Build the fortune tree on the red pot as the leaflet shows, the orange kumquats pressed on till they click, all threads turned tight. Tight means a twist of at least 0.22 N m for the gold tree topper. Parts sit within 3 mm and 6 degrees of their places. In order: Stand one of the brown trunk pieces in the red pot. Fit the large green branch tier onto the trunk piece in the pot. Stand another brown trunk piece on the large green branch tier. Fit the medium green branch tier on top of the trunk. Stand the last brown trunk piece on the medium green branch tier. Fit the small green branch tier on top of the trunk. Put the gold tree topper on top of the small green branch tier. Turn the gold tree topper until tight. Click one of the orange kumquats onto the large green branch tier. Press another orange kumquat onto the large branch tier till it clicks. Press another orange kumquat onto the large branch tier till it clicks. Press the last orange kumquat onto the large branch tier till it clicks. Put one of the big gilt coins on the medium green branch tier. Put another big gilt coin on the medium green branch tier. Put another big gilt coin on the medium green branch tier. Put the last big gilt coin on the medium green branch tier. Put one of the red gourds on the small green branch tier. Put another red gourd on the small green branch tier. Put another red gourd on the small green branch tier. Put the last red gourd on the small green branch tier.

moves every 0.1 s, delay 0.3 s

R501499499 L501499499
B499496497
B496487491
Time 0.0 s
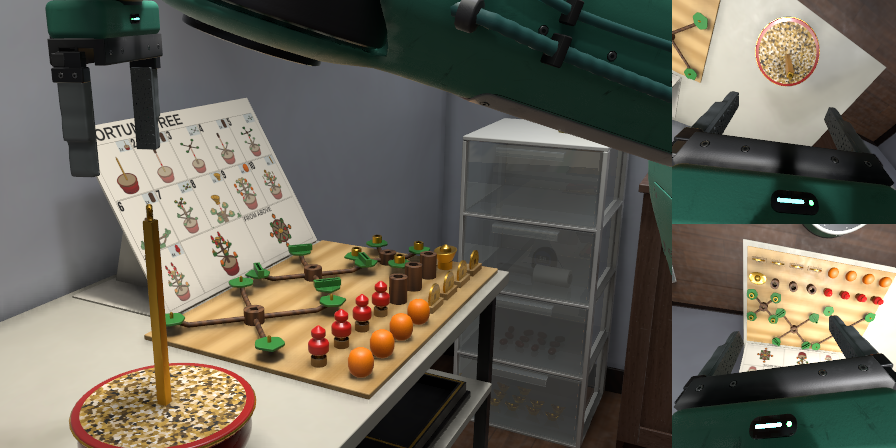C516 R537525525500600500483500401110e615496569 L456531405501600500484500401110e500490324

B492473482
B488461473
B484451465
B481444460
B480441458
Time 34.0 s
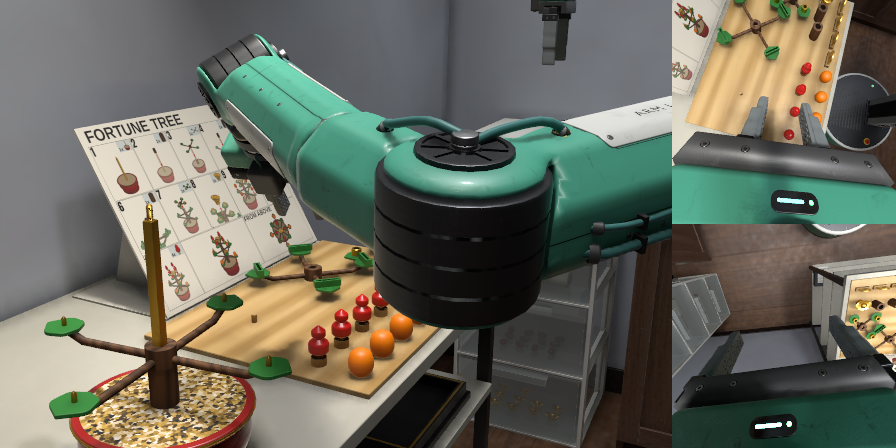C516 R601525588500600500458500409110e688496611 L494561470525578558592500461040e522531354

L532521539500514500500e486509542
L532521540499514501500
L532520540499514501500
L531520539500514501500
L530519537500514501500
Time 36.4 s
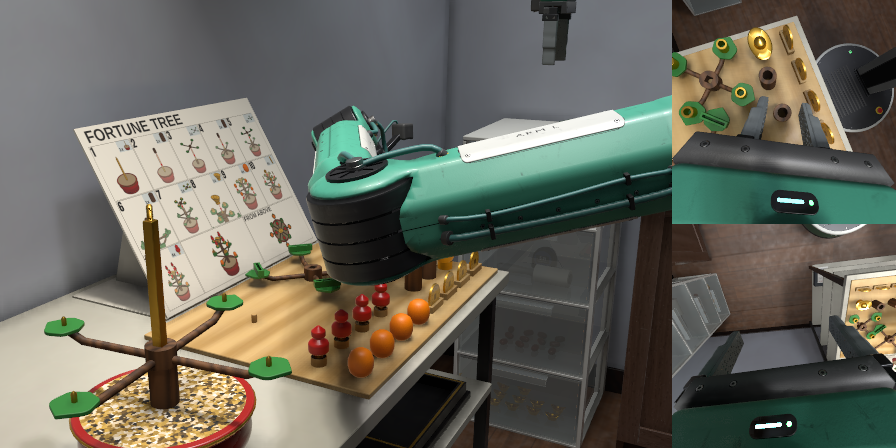C516 R601525588500600500458500409110e688496610 L533588520550581530552500414040e512546410

L501520499
L501516499
L500511499
L500505499
hold
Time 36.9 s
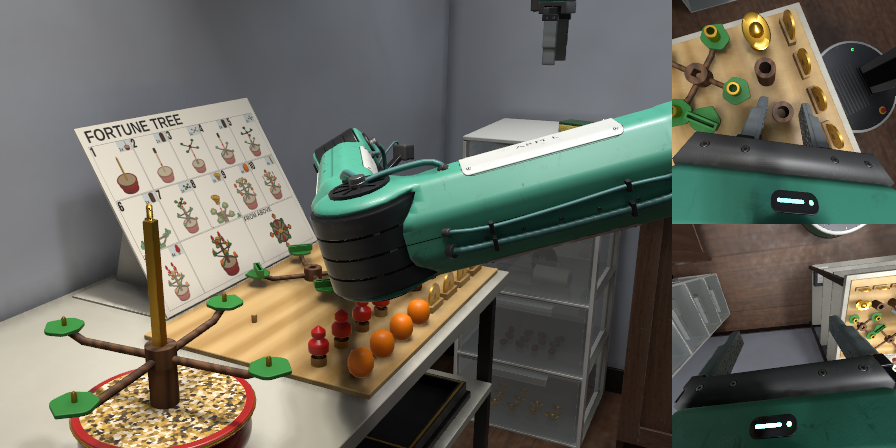C516 R601525588500600500458500409110e688496611 L534596520550581530552500414040e513550410

hold
L501499498500500500460
hold
hold
hold
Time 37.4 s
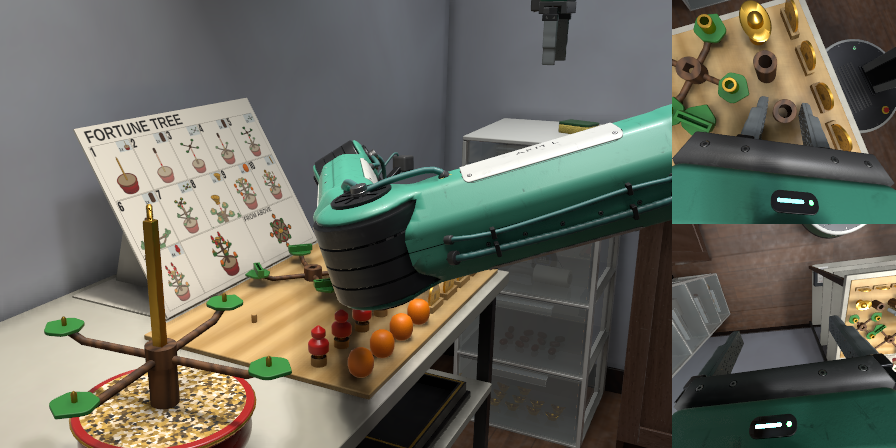C516 R601525588500600500458500409110e688496611 L534600520550581530552500414040e513552410

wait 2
L500490499e498493501
L500481498e497488500
L497475492500498500500
L493473483500496500500
L487472470500494500500
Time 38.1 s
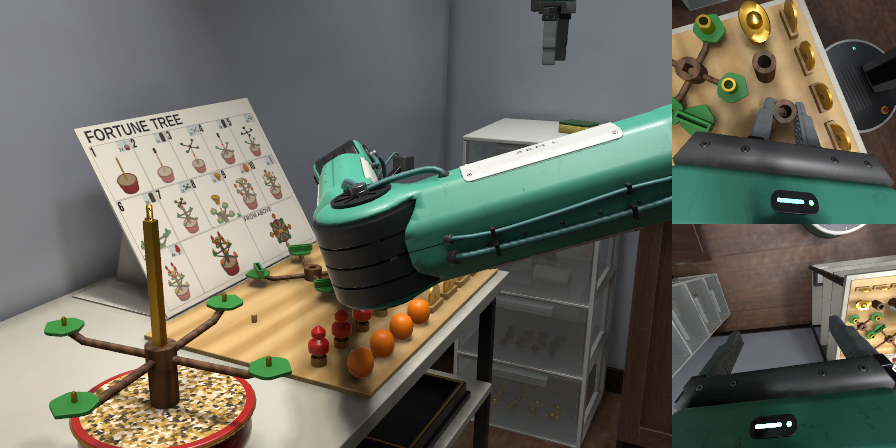C516 R601525588500600500458500409110e688496610 L534599520550581530552500414025e513551410

L482472461500492500500
L480474456500490500500
L479475455500490500500
L479476455500490500500
L479477456500490499500
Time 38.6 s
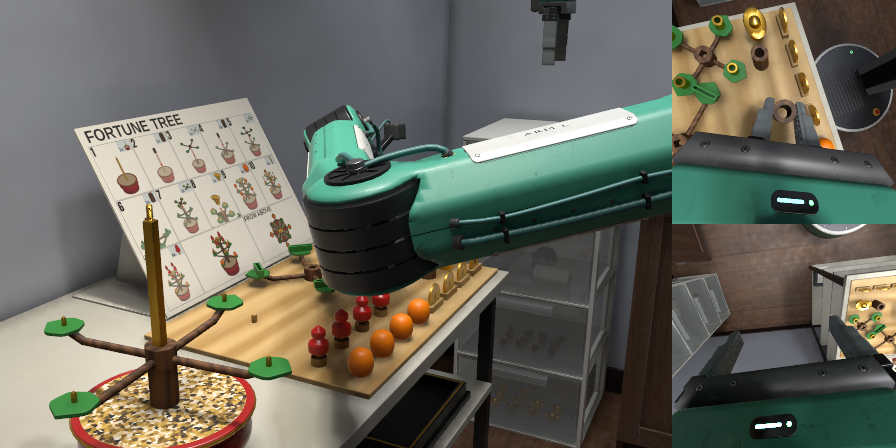C516 R601525588500600500458500409110e688495611 L528585509547581535559500419025e511544397

L480478455500490499500e511485455
L479477455500491500500
L479477455500490500500
L479478455500490500500
L479479454500490500500
